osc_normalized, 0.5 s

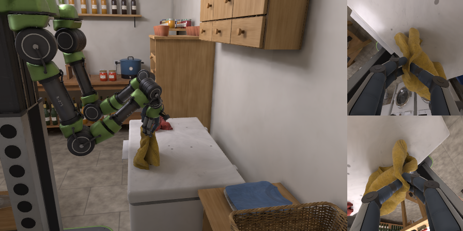R 455 -65 1027, -23 5 -97, -65 -75 11, 0, tips 0 -11 144, 12 2 147, -12 6 147. L 452 68 1027, -22 -6 -97, 70 -71 -12, 1, tips 0 14 145, 12 -4 148, -12 -5 147. Base. Camera 416 -1146 1484, 13 94 -32, 99 -14 1

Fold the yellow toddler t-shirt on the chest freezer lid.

[0.256, 0.004, -0.080, 0.013, 0.029, -0.010, 1.00, 0.000, 0.000, 0.000, 0.000, 0.000, 0.000, 0.000, 0.000, 0.000, 0.255, 0.006, -0.075, -0.001, 0.030, -0.001, 1.00, 0.000, 0.000, 0.000, 0.000, 0.000, 0.000, 0.000, 0.000, 0.000, 0.000, 0.000, 0.000]
